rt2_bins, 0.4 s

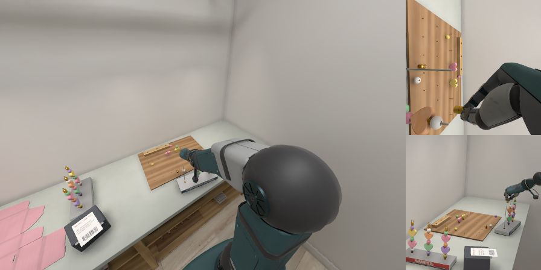R 526 -42 198, 45 -50 -74, 80 59 9, 0, tips 15 40 124, 16 52 126, 7 44 65. Base. Camera 19 135 717, 74 -35 -57, -43 -90 0

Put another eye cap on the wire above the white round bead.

0 119 121 132 127 129 123 255 129 127 129 128 130 129 128 128 128 128 128 128
